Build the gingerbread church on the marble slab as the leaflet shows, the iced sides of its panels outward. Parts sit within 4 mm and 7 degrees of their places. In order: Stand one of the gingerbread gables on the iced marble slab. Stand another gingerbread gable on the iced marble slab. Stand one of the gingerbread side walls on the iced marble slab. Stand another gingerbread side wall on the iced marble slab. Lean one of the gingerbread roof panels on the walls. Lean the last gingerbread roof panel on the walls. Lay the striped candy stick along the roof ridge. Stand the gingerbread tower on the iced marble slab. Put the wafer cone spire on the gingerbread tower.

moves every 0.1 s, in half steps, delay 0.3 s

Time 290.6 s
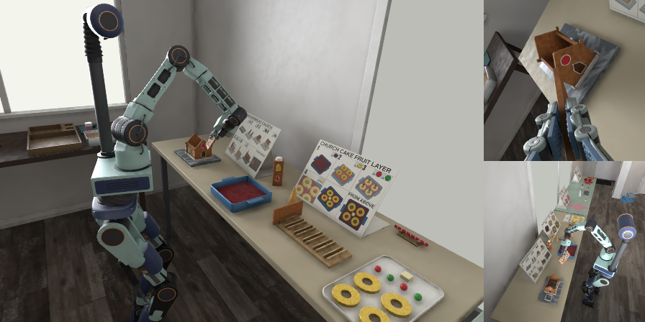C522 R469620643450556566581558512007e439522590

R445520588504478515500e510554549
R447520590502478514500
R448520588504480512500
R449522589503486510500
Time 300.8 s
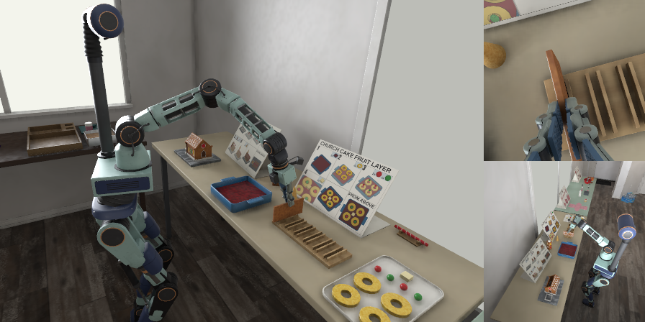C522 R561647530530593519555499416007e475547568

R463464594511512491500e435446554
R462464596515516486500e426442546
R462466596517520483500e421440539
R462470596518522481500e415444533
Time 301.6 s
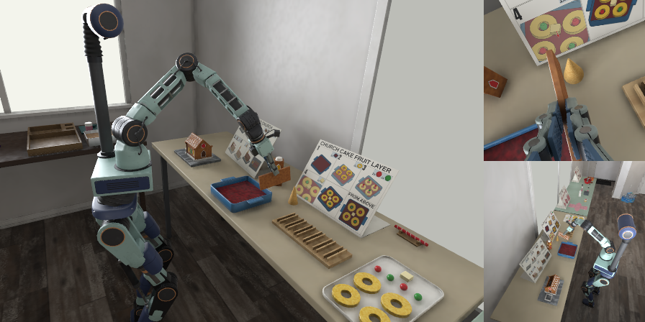C522 R545630569550583525538505408007e444524589

R456480594512526484500
R454480593513526485500
R451482593513526485500
R450484595510528485500
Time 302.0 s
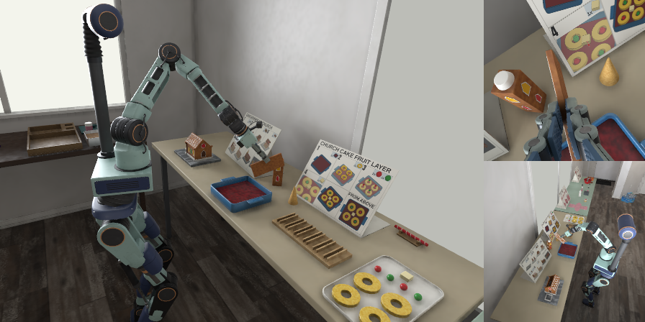C522 R535625589565573522520511403007e423518596

R450488595509528487500
R450490595510526490500
R448492591510524493500
R445494591509524494500
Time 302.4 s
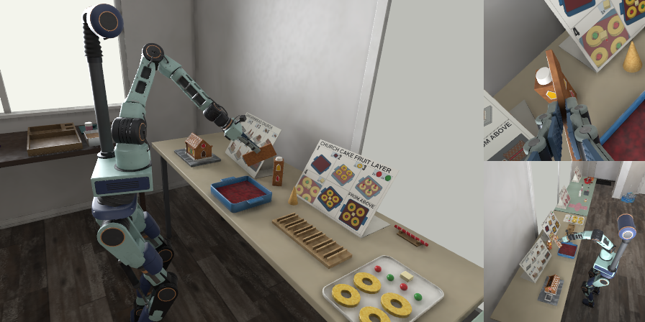C522 R524621609576564513501519402007e399523608

R443498592511524495500
R440502592511524498500
R439504587512524501500
R437504585512522504500
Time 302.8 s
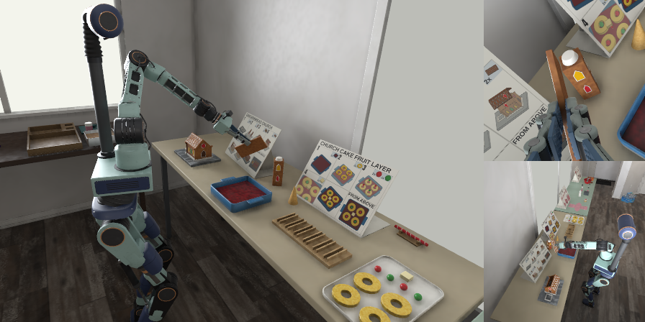C522 R512620629580560503484526405007e382531613

R436504584512522504500
R433506585514522505500e481528513
R433510585514520508500
R431510584517518510500
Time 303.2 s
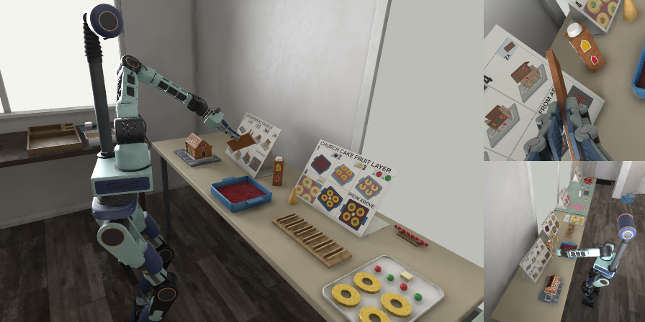C522 R497621648579561493467534412007e376536615

R432510582517518510500
R431510581519518511500
R431512581522516511500e498526516
R429512580522516511500e497528515
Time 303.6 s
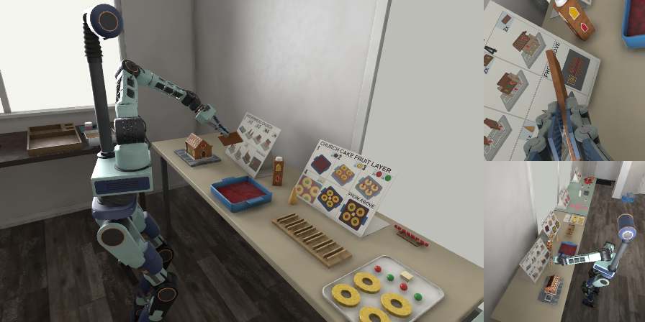C522 R482623666574567488451541423007e374541618

R429512580522514511500
R429512580525514510500
R430514575525512510500
R433514570521510508500
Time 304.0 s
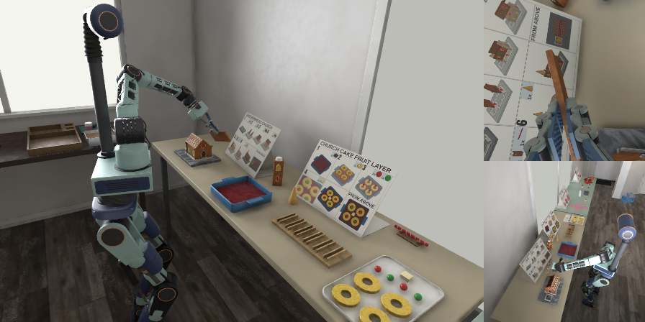C522 R465625683566574490438546437007e374547621

R446516555515508506500
R463514538510504503500
R482506519506502502500
R494500505
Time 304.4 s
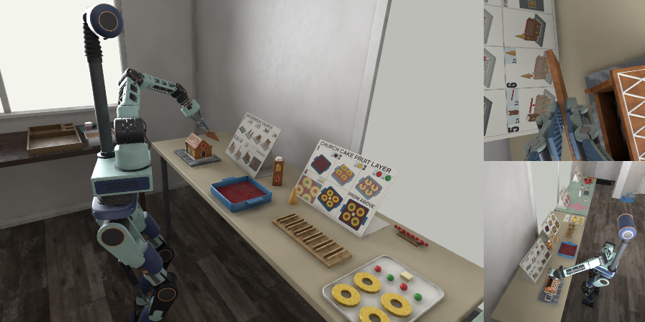C522 R450628699561579496430551451007e375552624

hold
hold
R500500500
R497504498
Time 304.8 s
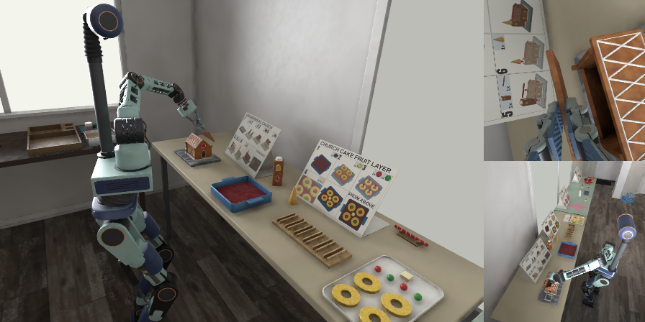C522 R447630703559580498428552454007e375554624

R496506495
R495508494
R493508495
R493508495
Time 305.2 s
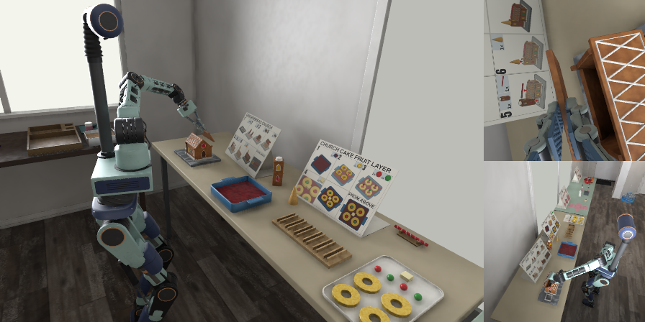C522 R446631702560580498428552454007e374554624

R495508497500500503500
R495508497
R495508494
R493508495
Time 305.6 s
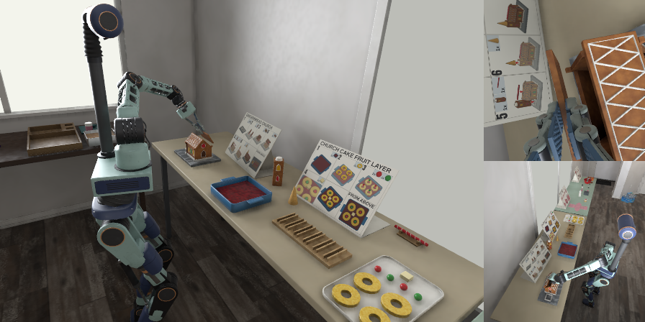C522 R445632701559581498428552454007e373553624

R495508497
R497510498
R497510498
R497508498e493506500
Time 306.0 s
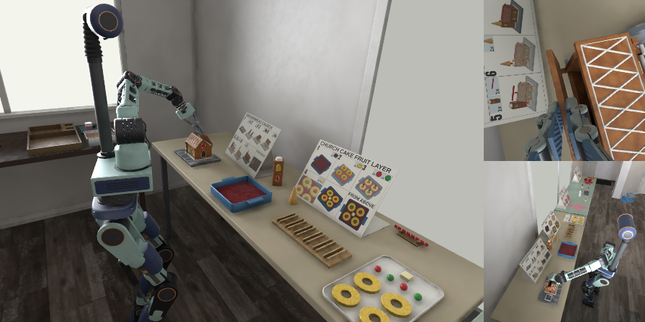C522 R444634700559581498428551454007e372553623

Re493506500
hold
hold
R500502500499500502510
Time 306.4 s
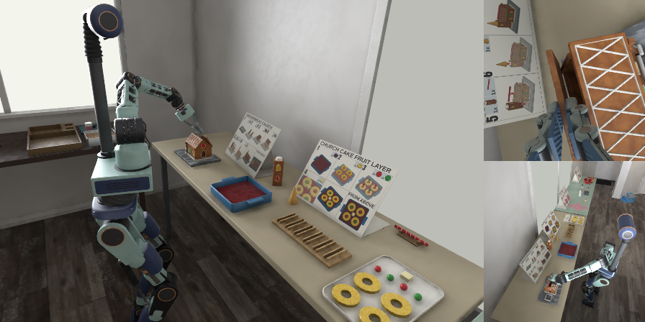C522 R443636700559581498428551454007e371554623

R500502500499500502507
hold
hold
R498496499
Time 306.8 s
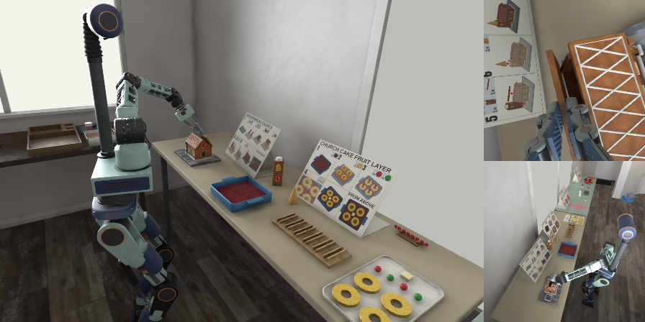C522 R443636700558581498428551453014e371554623

R493490495
R490484493
R490482493
R492484494
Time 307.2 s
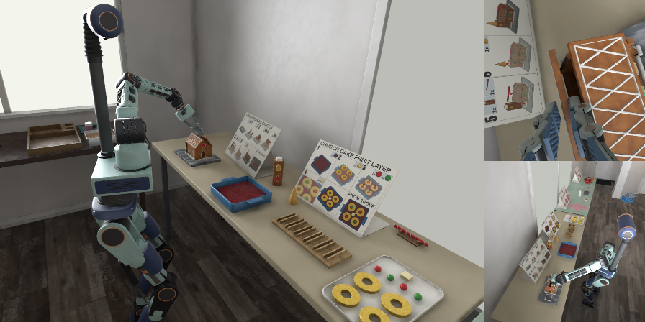C522 R443635699558581498427551453014e371553623

R493482495
R493482495
R497488498
hold
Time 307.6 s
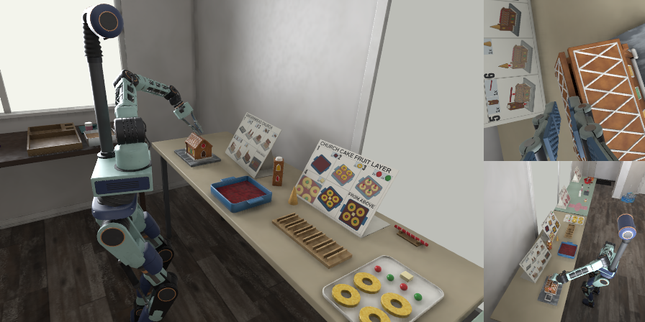C522 R441631698558581498428551453014e369550621

hold
hold
hold
Re506494499
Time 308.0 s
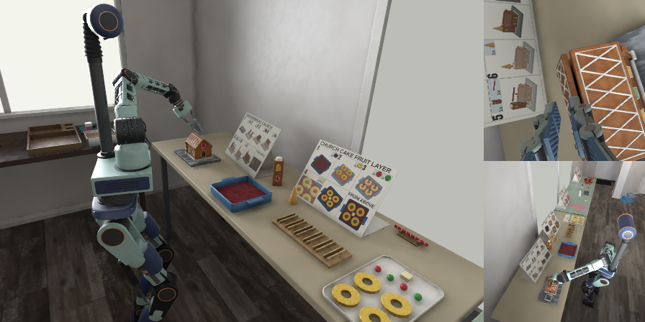C522 R440630698558581498428551453014e369550621

Re514484498
R500498497500498500500e513478495
R498486482495490497500e494470481
R499476463493480493500e474456464
R506480450490472490500
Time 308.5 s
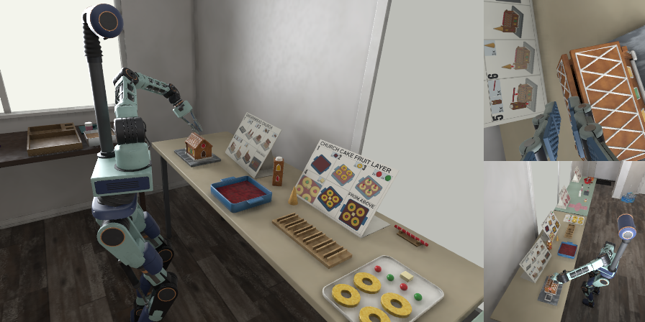C522 R440630697558581498428551453014e371547620

R519492442486468488500
R528504444485468487500
R531508446485468487503
R533508447486468488500
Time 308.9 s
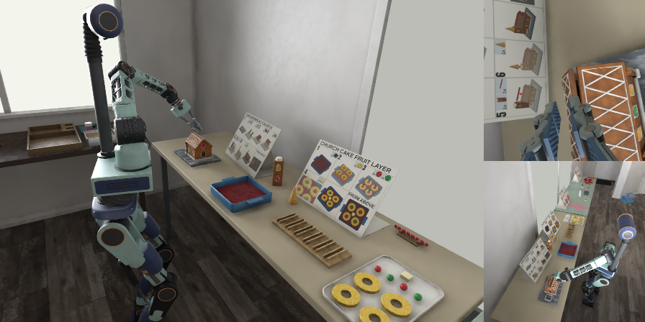C522 R442626689563578503440552439014e365537612

R532508454489470488500e496474475
R520506472493480493500e508478486
R504504491e516484494
R502502497498498499505e520488499
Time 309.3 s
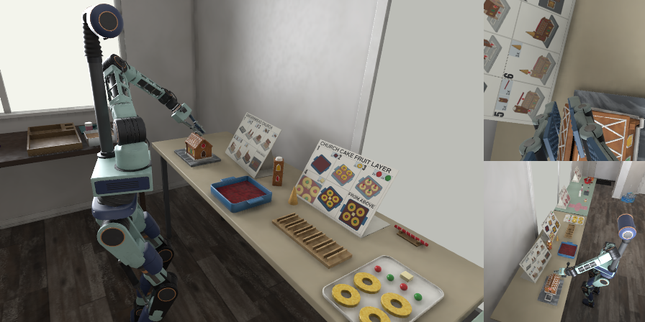C522 R449628677568572512462550422014e362531605

R515504482495488494500e506490495
R527508465490478490500e494492488
R521508471493482493500e503488490
Re519484494
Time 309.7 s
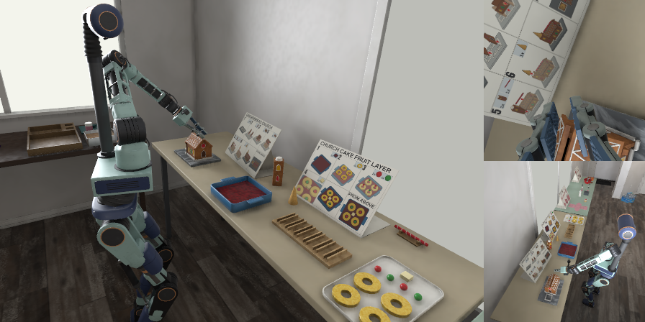C522 R451629675570570516470549418021e365527603

Re530482496
R500500500500500500504e532482496
R514502488495490497500e511490495
R530506468491476491500e473508496
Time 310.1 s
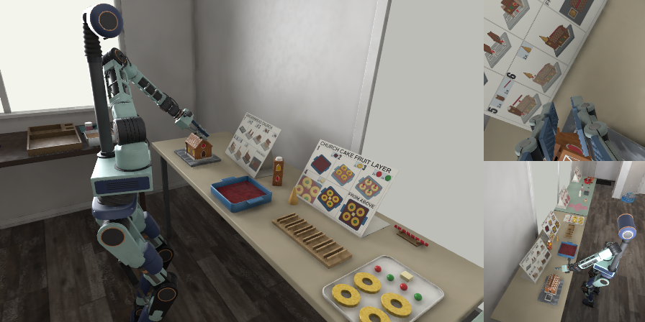C522 R455630670571568521481546413021e368524602

R525506468493478493500e475508494
R509504484497490498500e506494495
Re532480496
Re542476496
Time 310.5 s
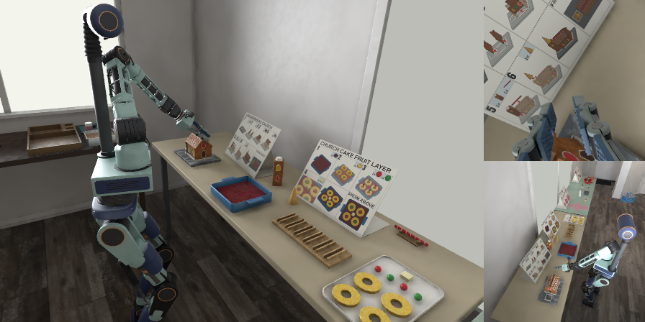C522 R459631666571566526492543410025e366524601

Re548476495
Re549478493
R500500500e552480493
R510502490498492496504e546482491
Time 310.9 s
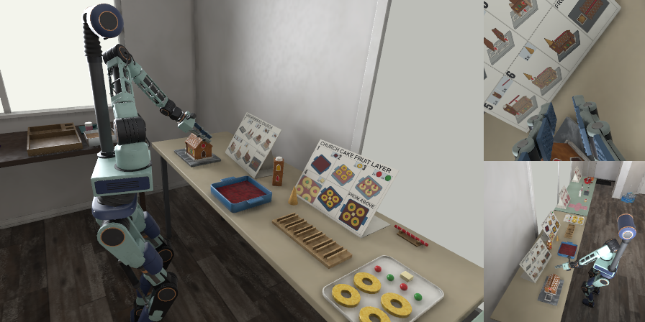C522 R459631665571565527494543410025e375520600

R528504474493478493500e526488491
R540506460490468490507e527486490
R544506455488466489500e553480484
R547504457488464489500e572478482
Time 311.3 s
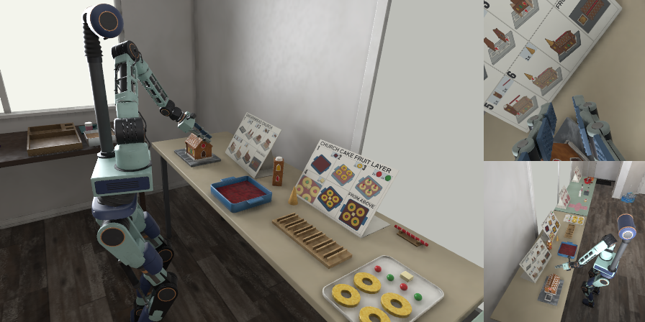C522 R461631664571564529500542409027e383516598

R548502463488464489500e574482481
R546500466488464489500
R549500469488464489500
R543502474491470491500e581490469
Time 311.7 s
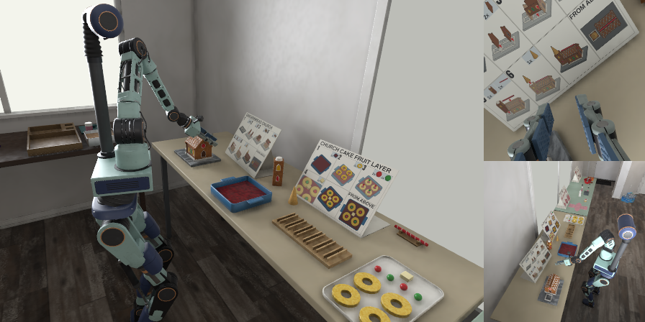C522 R472632654568561541526533409032e396512595

R526500484493480495500e579490461
R517500490495486497500e577490454
R516498492497488498500e581494447
R519500491497488498500e583498441
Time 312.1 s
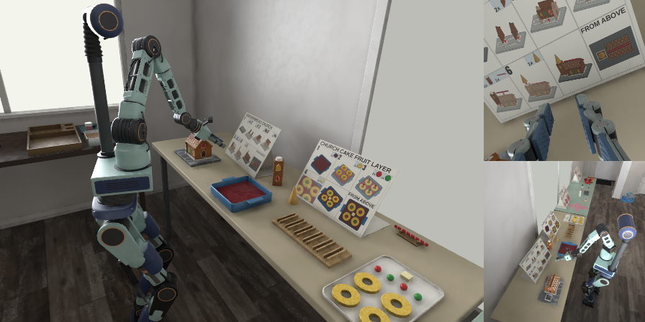C522 R481632648561560552548524416032e413510588

R519498491498488496500e581502437
R517498493498488496500e582508433
R519498494497486498500e583514424
R522498493497486498500e583520417
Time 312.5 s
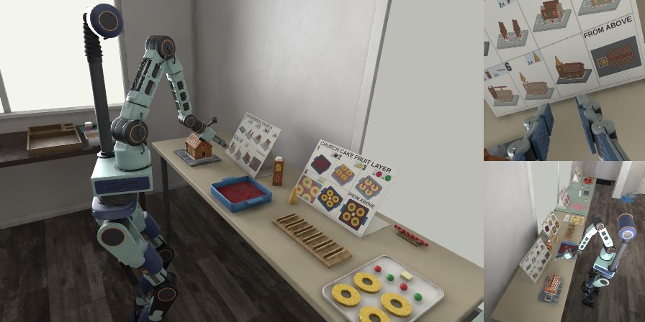C522 R485632646558560555556520420032e430509576

R523496492498486496500e576526417
R516496494500490497500e552520441
Re521510473
hold
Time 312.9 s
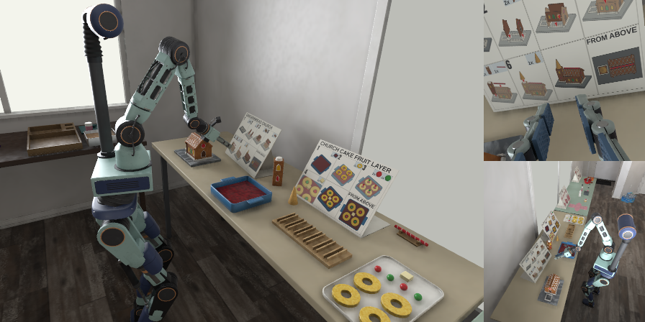C522 R489631645555560559564515425032e447513560

hold
hold
hold
B501498500
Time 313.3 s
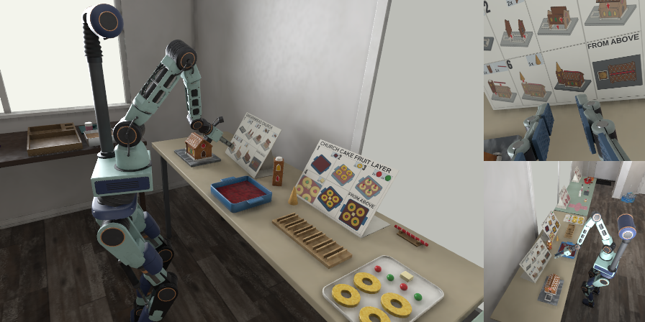C522 R491631644553559560566515427032e450514557

B502496500
B503493500
B504491500
B505490500
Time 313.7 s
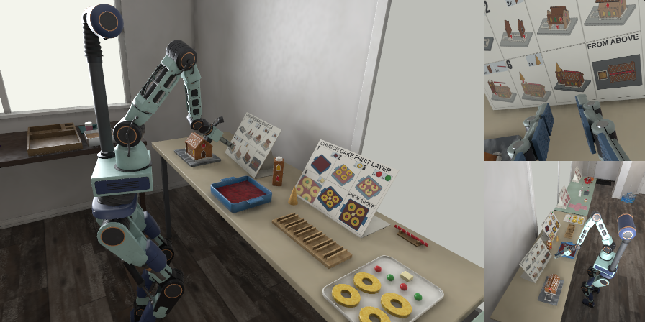C522 R491631644553559560566515427032e450514556

B505488500
B506486500
B507484500
B508482500
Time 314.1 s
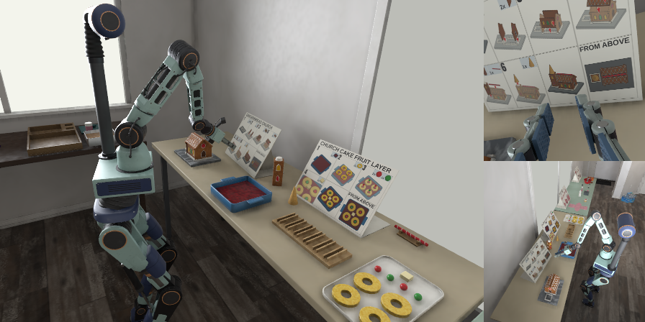C522 R495631640553559560566515427032e454514552

B509480499
B510478499
B511476500
B511475500
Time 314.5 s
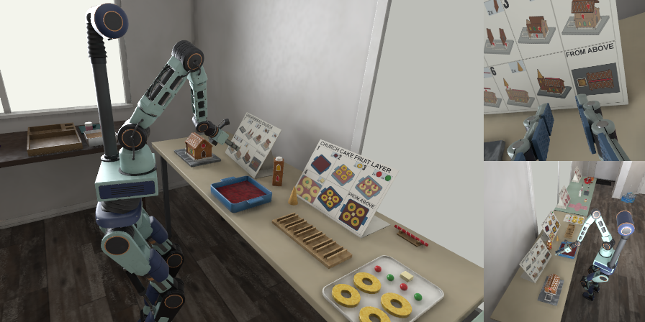C522 R500631634553559560566515427032e459514546

B512474500
B512473500
B513471500
B514469499
